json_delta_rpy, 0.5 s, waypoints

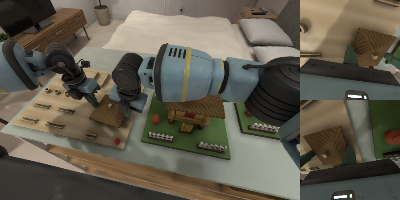R 444 151 47, 1 17 -99, -12 -98 -17, 0. L 463 294 42, -1 -18 -98, -10 -98 18, 0. Base. Head 11 51. Camera 196 15 461, 62 13 -78, 20 -98 0

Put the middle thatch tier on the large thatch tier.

{"right": {"position": {"x": 0.5, "y": 4.3, "z": 46.3}, "rotation": {"roll": 1.1, "pitch": -0.2, "yaw": 0.2}}, "left": {"position": {"x": -1.5, "y": -7.9, "z": 46.0}, "rotation": {"roll": -1.1, "pitch": 0.0, "yaw": -0.3}}, "base": {"forward": 0.0, "left": 0.2, "turn_left": 0.0}}
